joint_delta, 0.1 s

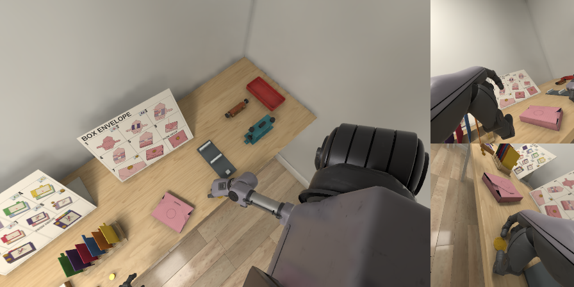R joints -28 -6 92 27 -35 -54, 233 -173 797, 0 0 -100, 86 52 0, 16, tips 15 24 108, 23 66 109, 5 43 72, -11 40 64, -27 38 58. L joints -18 33 85 132 -61 -94, 330 238 977, 24 -74 -63, -58 41 -70, 37, tips 16 -11 115, 24 -82 116, 5 -44 74, -11 -40 66, -27 -38 59. Torso joints 760. Base. Camera 188 -50 1768, 18 -33 -93, -87 -49 0

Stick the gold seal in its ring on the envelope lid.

R497499508497496502495t501504499i500497499m500500497r500500497l500500498 L500500500500500500501t500500500i500499500m500500500r500500500l500500500 B500500500
